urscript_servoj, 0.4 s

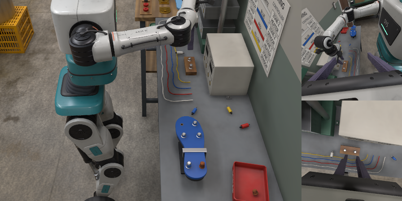R joints 93 -6 -87 69 -92 95 79, 463 87 135, 5 -4 -100, -7 -100 3, 34. L joints 54 64 -3 127 -56 93 -17, 318 175 362, 18 -73 -66, -98 -14 -12, 128. Torso joints 384. Base. Camera 185 -1132 956, 6 73 -69, 100 -8 0
servoj([1.6203, -0.1045, -1.5208, 1.2111, -1.5995, 1.6513, 1.3839]) # right
rq_move(187) # right
servoj([0.9438, 1.1121, -0.0568, 2.2225, -0.9696, 1.6190, -0.2923]) # left
rq_move(0) # left
set_torso([0.384])
set_base([0.000, 0.000, 0.0000])

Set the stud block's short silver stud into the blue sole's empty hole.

servoj([1.5312, -0.2663, -1.5594, 0.8998, -1.6207, 1.5664, 1.2131]) # right
servoj([0.9415, 1.1119, -0.0546, 2.2229, -0.9687, 1.6177, -0.2928]) # left
